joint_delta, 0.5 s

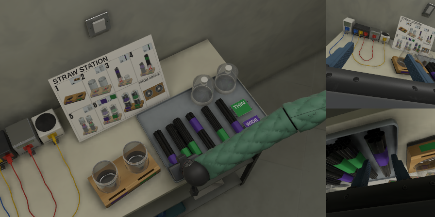R joints 119 31 -127 118 -115 62 -79, 767 -92 49, 55 -7 -84, 12 99 0, 45. L joints 36 97 -36 139 10 -34 -88, 656 419 244, 97 -19 -12, -18 -98 8, 110. Torso joints 463. Base. Camera 379 234 1407, 39 -27 -88, -59 -81 -2

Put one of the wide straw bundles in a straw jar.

R457511525498467522502500 L500501499500499500502500 B500500500
